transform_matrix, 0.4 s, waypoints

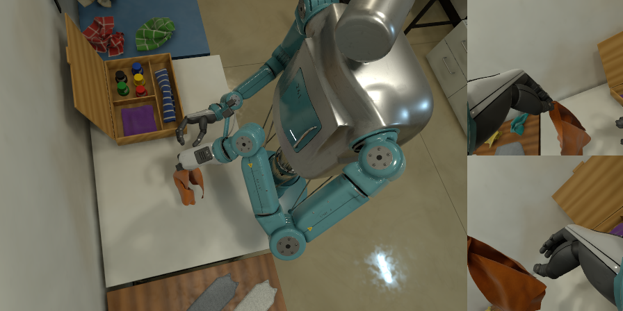R 448 -36 243, 44 90 -6, 90 -44 1, 26, tips 15 26 124, 21 67 125, 4 67 125. L 483 93 408, 22 -20 -96, -96 -22 -18, 0, tips 15 -40 125, 19 -52 126, 5 -45 125. Base. Camera 531 404 1275, -20 -33 -92, -96 23 12
right matrix: 0.020 0.900 0.435 0.448 0.055 -0.435 0.899 -0.036 0.998 0.006 -0.058 0.243; gripper: 0.026; thumb: 0.015 0.026 0.124; index: 0.021 0.067 0.125; middle: 0.004 0.067 0.125
left matrix: 0.172 -0.960 0.220 0.483 -0.957 -0.216 -0.196 0.093 0.235 -0.177 -0.956 0.408; gripper: 0.000; thumb: 0.015 -0.040 0.125; index: 0.019 -0.052 0.126; middle: 0.005 -0.045 0.125
base: 0.000 0.000 0.000

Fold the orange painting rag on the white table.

right matrix: 0.016 0.888 0.459 0.445 0.030 -0.459 0.888 -0.033 0.999 -0.001 -0.034 0.241; index: 0.021 0.068 0.125
left matrix: 0.226 -0.946 0.231 0.478 -0.945 -0.270 -0.182 0.085 0.235 -0.177 -0.956 0.408; thumb: 0.017 -0.062 0.116; index: 0.019 -0.037 0.120; middle: 0.005 -0.040 0.122
